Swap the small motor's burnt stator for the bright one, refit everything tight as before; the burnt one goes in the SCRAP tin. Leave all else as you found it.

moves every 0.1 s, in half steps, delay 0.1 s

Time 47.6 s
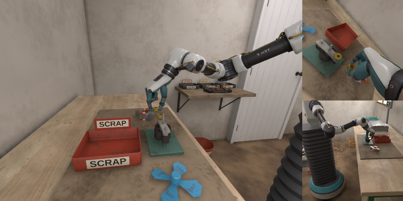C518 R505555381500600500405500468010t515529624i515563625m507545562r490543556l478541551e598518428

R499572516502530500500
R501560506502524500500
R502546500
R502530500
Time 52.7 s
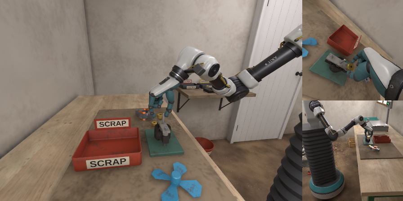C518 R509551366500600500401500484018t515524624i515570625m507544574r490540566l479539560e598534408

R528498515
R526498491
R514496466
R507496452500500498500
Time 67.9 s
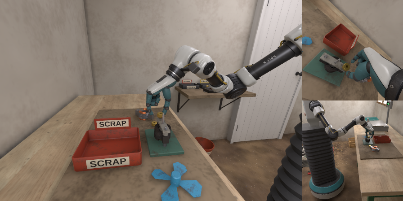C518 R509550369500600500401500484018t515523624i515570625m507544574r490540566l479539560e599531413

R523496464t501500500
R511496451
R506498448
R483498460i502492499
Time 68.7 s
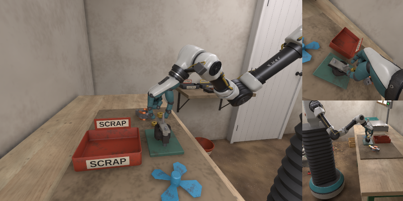C518 R507550361500600500401500484018t518523625i515568625m507544574r490540566l479539560e596536400

R499496547t494502500
R520498536t493506499
R542496516t496506499
R541496485t499502500
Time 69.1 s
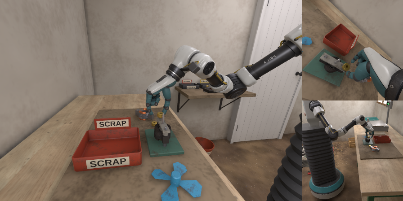C518 R509550370500600500401500484018t515523624i516570625m507544574r490540566l479539560e599531413

R523494462t501500500
R511496451
R507498452i501496500
R495500475i501492499
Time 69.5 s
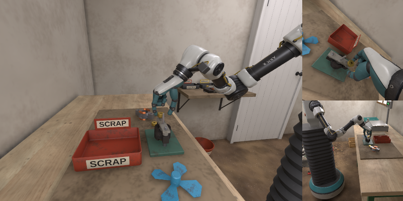C518 R513550363500600500401500484020t515524624i515576626m507544574r490540566l479539560e600537404

R479498502i500494499
R480496519i500499500
R490496522500508500500
R498498512500544500500
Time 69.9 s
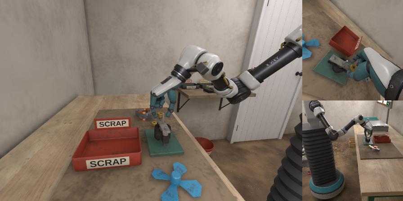C518 R510550364500600500401500484017t515524624i515569625m507544574r490540566l479539560e598536404

R502498502500578500500
R505496493500566500500
hold
hold
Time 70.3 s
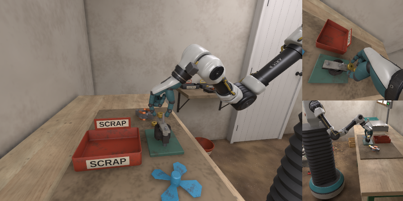C518 R510550364500600500403500523017t515524624i515570625m507544574r490540566l479539560e598540389

hold
hold
hold
R503496494500502500500t500504500i500495500
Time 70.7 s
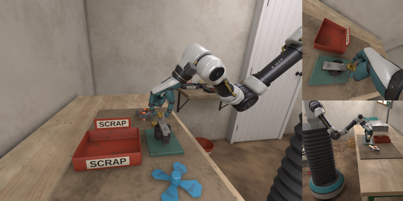C518 R510550365500600500403500523017t515524624i515570625m507544574r490540566l479539560e597540389

R501496496500504500500
R500498498500502500500t500504500i500495500
R502498498500492500500t500501500i500495500
R502496500500454500500t500503499i500496499
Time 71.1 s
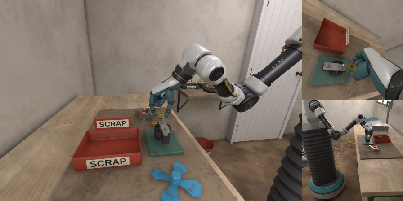C518 R510550364500600500403501524012t515527624i515565626m507544574r490540566l479539560e597540389

R502496500500414500500t501509498i501491497m500500497r500500498l500500498
R504496501500392500500t501515496i502487495r500500497
R504494499500388500500i502488496m500500497r500500497l501500497
R504494499498392500500t500515496i502488496m500500497r500500497
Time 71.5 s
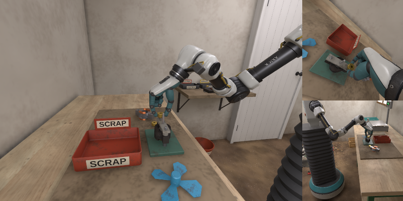C518 R510550365501600501405501468010t516528624i515563625m507544572r490540564l479540558e596530412

R502494498498398500500t500514496i502487496m500500497r500500497l501501498
R502492498496418501500i502486496m500500497r500500497l500500498
R500488498498454502500
R502488498t500513497m500500497r500500497l500500498
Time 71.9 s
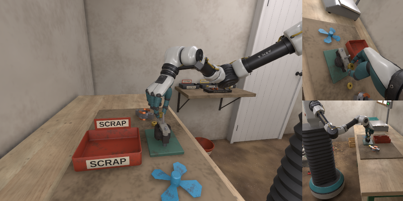C518 R510550364500600500443500418010t515529624i515564625m507544568r490540560l479540555e592520419

R502492498500498500500
Rm500500497r500501497l500501498
hold
R502496498t501513496m500501498l500501498
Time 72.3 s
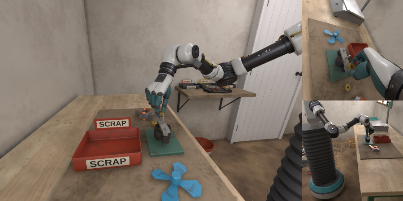C518 R510549365500600500445500417010t515529624i515564625m507544565r490541557l479541553e591520419

R502494498m500501498r499501499
R502488498
R500482500500502500500
R488478508500512500500r500502499
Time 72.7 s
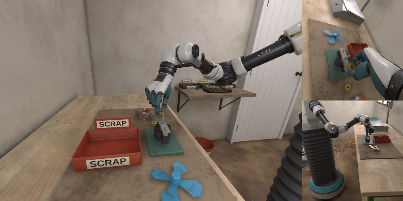C518 R510547365500600500444500417010t515529624i515564625m507545563r490542556l478541551e591519419

R472480517500526500500
R459492525500536500500
R454506528500538500500
R452520530500540500500
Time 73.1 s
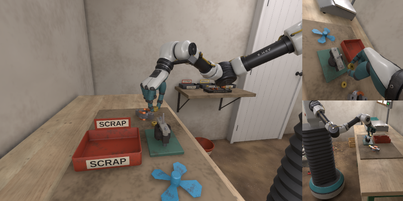C518 R502546369501600500428500431010t515529624i515564625m507545563r490543556l478541551e589520416

R452526530500540502500
R456534526502542502500
R461540525502542500500
R467546522502542500500
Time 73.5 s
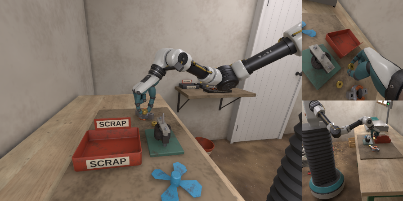C518 R493553375501600499411500454010t515529624i515564625m507545563r490543556l478541551e588525408

R474550520502540502500
R482552511502538502500
R489554506500536502500
R497546504500524500500
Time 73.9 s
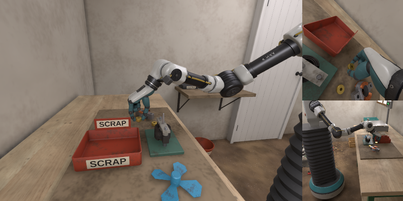C518 R488564378500600499402500479010t515529624i515564625m507545563r490543556l478541551e589530400

R502538502
R502520500502502500500
hold
R504496499
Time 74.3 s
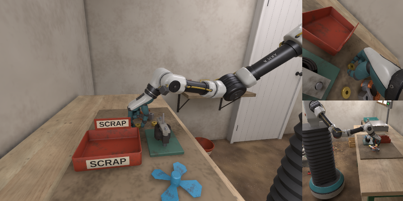C518 R487570378500600500401500484010t515529624i515564625m507545563r490543556l478541551e590531398

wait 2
R502498498t501508498i501493498
Rt500501500i500499500
R502496498t500498500i500502500
R502490498t500496500i500504500
R502476498t500493500i500507500m500499502r500499502l500499502
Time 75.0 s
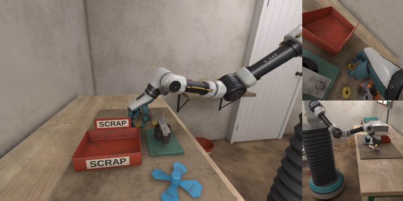C518 R488570378500600500401500484013t515527624i515566625m507545563r490543556l478541551e590532398

R502456498500500502500m500499506r500498504l500499503
R509426496498500510500t500497500r500497505
R518400491498500520500m499500506r500499506l501499505
R535392478498500524500m499500506r500500504
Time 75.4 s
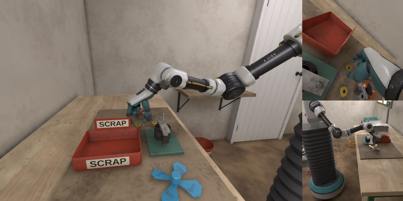C518 R488560377496600499401496484022t515521624i515572625m507544568r490540560l478540554e591530404

R547398464498500524500r500501503l500500503
R562410451496500524500r500500502l500500502
R572426440495500526500m500500501r500500502
R580446432496500524500m500500501
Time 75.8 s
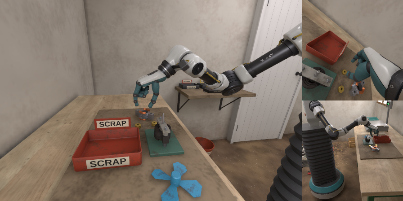C518 R498540370479598497404479485022t515521624i515573625m506544573r490541565l478540558e597530413

R581460428498498524500r500499501l501500501
R573476436498498520500
R556486451497500514500
R529494473
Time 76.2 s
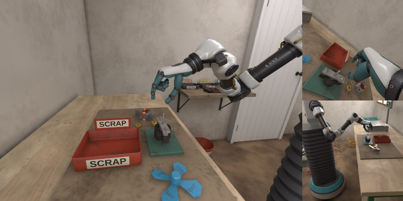C518 R512533358464593495408463485022t515521624i515573625m506544574r490540566l479539559e607540406

R510498490500500502500
hold
hold
hold
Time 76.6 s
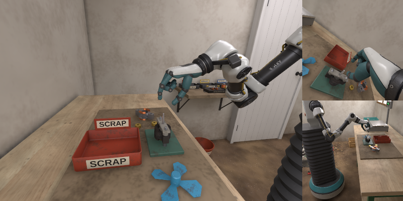C518 R514533356462592494409462485022t515521624i515573625m506544574r490540566l479539559e608542404

R503496496
hold
R501496496
R501496496
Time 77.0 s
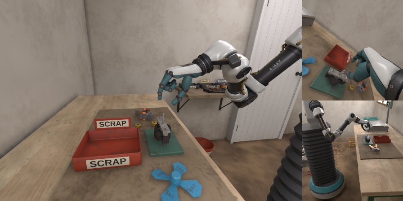C518 R515533356462592494409462485022t515521624i515573625m506544574r490540566l479539559e608542404

hold
hold
Rt500499500i500501500m500500501
Rt500492502i501510502m500501512
Rt500480502i504520502m499511532
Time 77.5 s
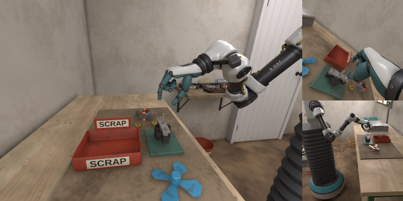C518 R514533356462592494409462485023t515521624i515574626m506543575r490540566l479539559e608542403

Rt500473499i504526499m498539546
Rt501476497i506522497m501560536
Ri505512497m501544517
Rm502526502
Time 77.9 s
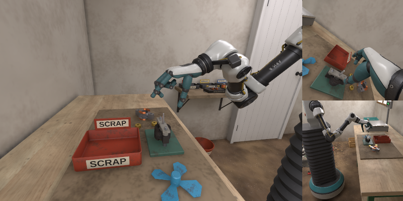C518 R514533355462592494409462485091t515491624i521603625m505591626r490540566l479539559e608542403

hold
Ri501503499
R498500498501500496500t500511501i501490500m500489499
R493502497502500488500m500489499
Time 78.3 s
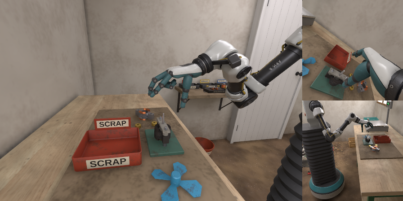C518 R514533356462592494409462485096t515488623i523603625m507605626r490540566l479539559e607542403

R489506496502500480500t500514501i500489500m500489500
R489510496502500476500t499512500i500490499m500488500
R491512496504500478500t499512500i500489500m500488500
R493512497504500478500t500512500i500488500m500488500
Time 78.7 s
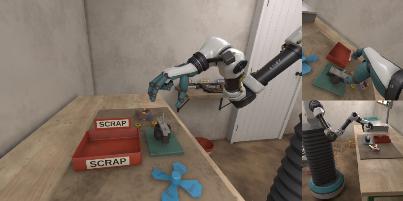C518 R513535355475597496404475485066t515506625i524587625m506588625r490540566l479539559e601540398

R494512497504500478500t500511500i500488500m500488500
R496512497502500478500t500510500i500495500m500490500
R496512497502500478500t500502500i500495500m500495500
R498512498504500478500t500503500m500498500
